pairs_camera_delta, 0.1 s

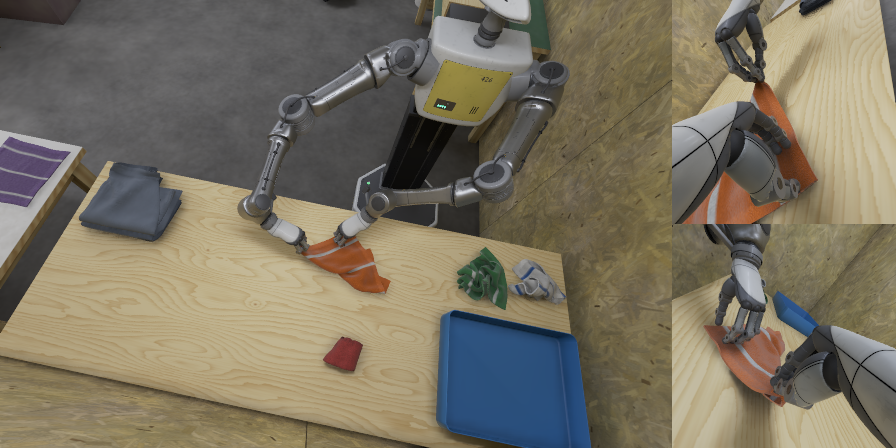R -126 77 1139, 23 55 81, 85 28 -44, 0, tips 18 49 132, 26 55 136, 7 60 135, -12 51 132. L 41 44 1225, -8 42 90, 87 -42 27, 44, tips 14 -21 134, 25 -81 135, 6 -81 135, -11 -81 132. Base. Camera 1150, 8 -42 -90

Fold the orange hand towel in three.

R: position x=+0 y=+0 z=+0 thumb thumb_x=+5 thumb_y=+37 thumb_z=-23 index index_x=-7 index_y=-25 index_z=-13 middle middle_x=-1 middle_y=-13 middle_z=-6 ring ring_x=+0 ring_y=+1 ring_z=+0 | L: position x=+0 y=+1 z=+1 grip=+1 thumb thumb_x=+0 thumb_y=+0 thumb_z=+0 index index_x=+0 index_y=-1 index_z=+0 middle middle_x=+0 middle_y=+1 middle_z=+0 ring ring_x=+0 ring_y=+0 ring_z=+0
